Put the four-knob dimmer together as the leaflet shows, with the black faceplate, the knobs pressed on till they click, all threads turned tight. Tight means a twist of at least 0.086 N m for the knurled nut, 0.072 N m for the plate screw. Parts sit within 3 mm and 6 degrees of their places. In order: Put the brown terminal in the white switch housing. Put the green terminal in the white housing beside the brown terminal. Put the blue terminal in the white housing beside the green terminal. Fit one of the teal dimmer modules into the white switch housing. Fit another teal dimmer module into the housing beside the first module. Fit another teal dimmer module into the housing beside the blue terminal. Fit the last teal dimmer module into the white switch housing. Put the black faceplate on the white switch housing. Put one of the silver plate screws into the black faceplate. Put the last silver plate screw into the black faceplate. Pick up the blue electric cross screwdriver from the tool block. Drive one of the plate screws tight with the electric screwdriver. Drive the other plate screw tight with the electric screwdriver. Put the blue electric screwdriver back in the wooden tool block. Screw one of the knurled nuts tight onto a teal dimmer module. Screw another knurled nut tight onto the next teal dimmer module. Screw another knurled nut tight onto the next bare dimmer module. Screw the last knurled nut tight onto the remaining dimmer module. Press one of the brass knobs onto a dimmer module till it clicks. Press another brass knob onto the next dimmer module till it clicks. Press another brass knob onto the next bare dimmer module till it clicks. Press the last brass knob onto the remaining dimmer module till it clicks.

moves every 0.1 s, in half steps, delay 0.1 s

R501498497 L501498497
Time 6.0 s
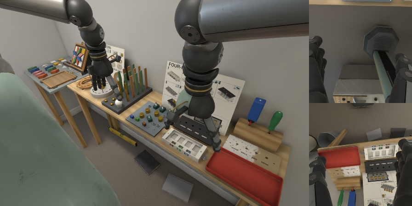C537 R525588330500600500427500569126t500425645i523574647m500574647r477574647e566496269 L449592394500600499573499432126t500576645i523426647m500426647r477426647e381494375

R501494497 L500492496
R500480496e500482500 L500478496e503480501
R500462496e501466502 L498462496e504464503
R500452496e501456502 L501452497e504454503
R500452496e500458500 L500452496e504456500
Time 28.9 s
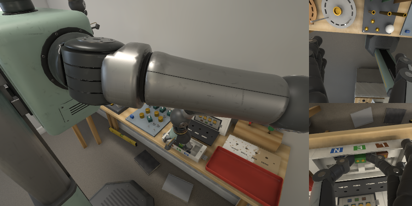C537 R526659371507598520423493564018t500481645i523577645m500516647r477577645e561546306 L407577480500600499577499436126t500576645i523426647m500426647r477426647e342481451

Rt500499500
Rt500499500m500501500
Rt500497500m500502500
R497494499t500496500m500503500
R495478503498500501500t500497500i500503499m500503500r500503499
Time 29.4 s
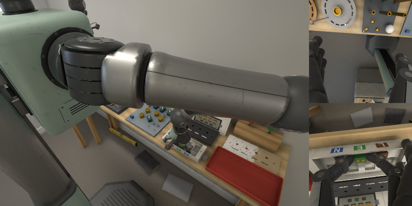C537 R526659371507598520423493564022t500479645i523577645m500519647r477577645e561546306 L407577480500600499577499436126t500576645i523426647m500426647r477426647e342481451

R486464509497500504500t500499500i500512494r500512494
R462470531494502505500i500517491r500517491
R438486556490502507500i500516490r500518488
R427494570490502507500i500512491r500512491e497508645
R422496570490502507500i500508493r500505496
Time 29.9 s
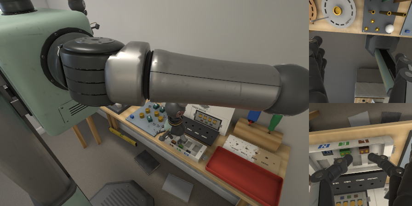C537 R518653378503599516424492565027t500477645i523594637m500521647r477594636e562545320 L407577479500600499577499436126t500576645i523426647m500426647r477426647e342481451

R417494568489502510500i500509492r500505496
R415494564490504511500
R416494566492504511500i500507494
R417494568491502509500i500504496r500503497e451508607
R419496569491502509500i500504496
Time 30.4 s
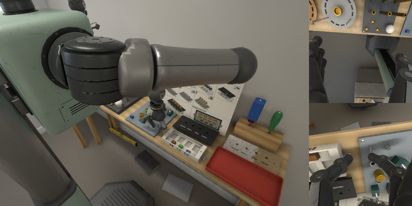C537 R495652397495600506427492568027t500477645i523600632m500521647r477600632e554549354 L407577480500600499577499436126t500576645i523426647m500426647r477426647e342481451

R425496571491502509500i500501499r500503498
R422496570491502509500r500504496
R424496569491502509500r500503497
R428496567491502509500
R430496563493502508500e433504560
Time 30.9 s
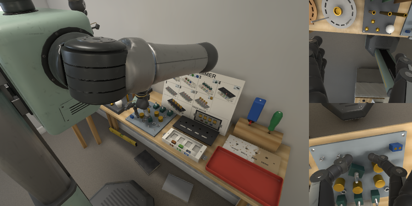C537 R473651417487599497429493570027t500477645i523603629m500521647r477602629e538552378 L407577480500600499577499436126t500576645i523426647m500426647r477426647e342481451

R442498551494502507500e442502547
R461498536496502506500e459502530
R479498516
hold
hold
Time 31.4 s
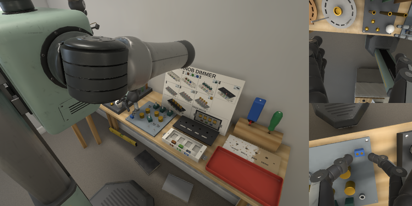C537 R459650429481598491431493572027t500477645i523603629m500522647r477603629e524553389 L407577480500600499577499436126t500576645i523426647m500426647r477426647e342481451

hold
R501512497500498500500
R501528497
R500532496
R500526496
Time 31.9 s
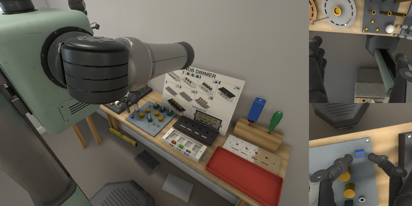C537 R459653429481598491430493571027t500477645i523603629m500522647r477603629e524555389 L407577480500600499577499436126t500576645i523426647m500426647r477426647e342481451

R501514497
R501504497
hold
hold
Rt500504500m500496500
Rt500505500m500494500
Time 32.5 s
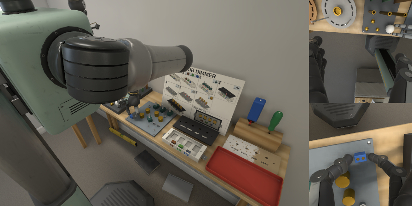C537 R459657429481598491430493571027t500477645i523603629m500521647r477603629e523557389 L407577480500600499577499436126t500576645i523426647m500426647r477426647e342481451

Rt500505500
Rt500505500m500494500
Rt500501500m500497499
Rt500504498i500497502m500492497r500497502
Rt500507497i500494505m500487495r500494505
Rt500509496i500494505m500487494r500494505
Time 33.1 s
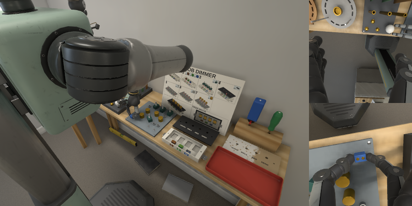C537 R459657429481598491430493571019t500480645i523602630m500517647r477602629e523557388 L407577480500600499577499436126t500576645i523426647m500426647r477426647e342481451

R502488495t500509497i500494505m500487495r500494505
R504466494i500494505r500494505
R521460479i500493505r500493505
R549472453i500493504r500493504
R571486434i500494504r500493504
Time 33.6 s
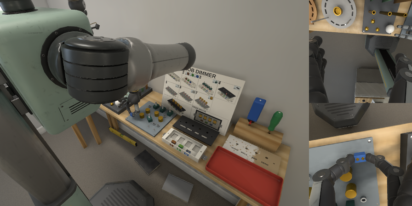C537 R461652427481598491430493571017t500481645i523593637m500516646r477593637e526555387 L407577480500600499577499436126t500576645i523426647m500426647r477426647e342481451

R579494428i500493504r500493504e571484438
R582496426i500493504r500493504
R577498429i500495503r500493504
R577498429i500496502r500493503
R578498430
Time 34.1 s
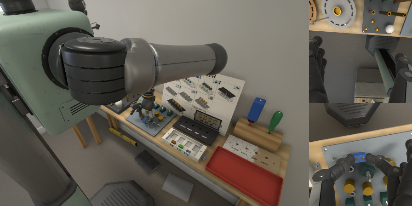C537 R482650409481598492430492571017t500481645i523583643m500516646r477582643e546551368 L407577480500600499577499436126t500576645i523426647m500426647r477426647e342481451

R581500431
R587502431i500498501e541482412
R589502430e535476413
R583500432500498500500
R582500431
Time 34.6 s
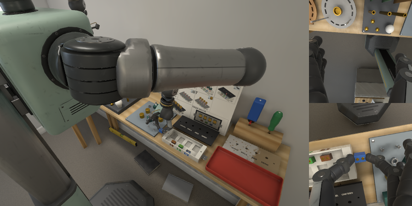C537 R503651392481598491430493571017t500481645i523580644m500516646r477577645e559546343 L407577480500600499577499436126t500576645i523426647m500426647r477426647e342481451

R580500430
R576500431
R576502431
R564508444e502484442
R545514459e499494465
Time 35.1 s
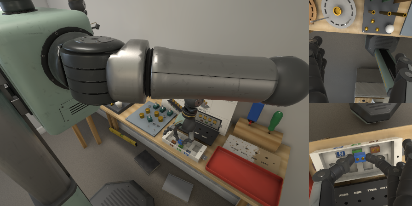C537 R528651372481598491429493570017t500481645i523579645m500516646r477577645e563542317 L407577480500600499577499436126t500576645i523426647m500426647r477426647e342481451

R525514477e499502483
hold
hold
R498498501
hold
